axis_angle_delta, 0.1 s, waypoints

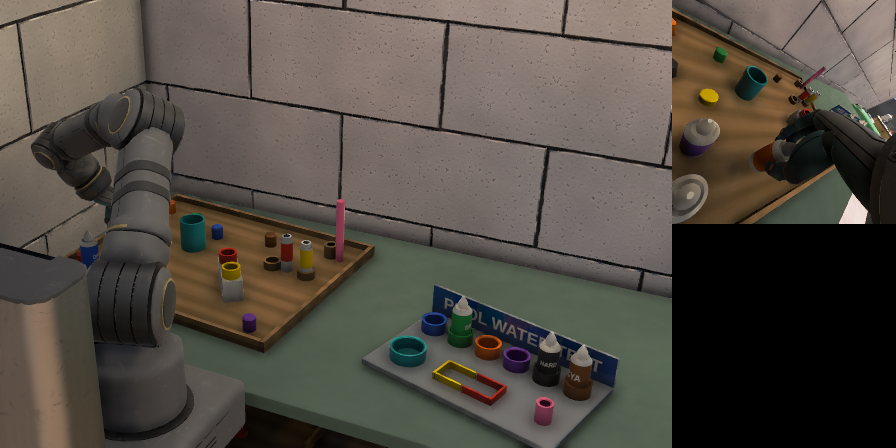R 440 282 949, 0 0 -100, 59 -80 0, 25, tips 13 21 104, 20 58 105, 6 58 105. Base. Camera -744 -634 1692, 82 36 -44, 41 -91 2

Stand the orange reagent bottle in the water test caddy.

position: 0.0 0.0 0.0; gripper: 1.0; thumb: 0.0 0.9 -0.3; index: -0.1 -0.4 -0.1; middle: 0.0 -0.6 -0.2
base: 0.0 0.0 0.0
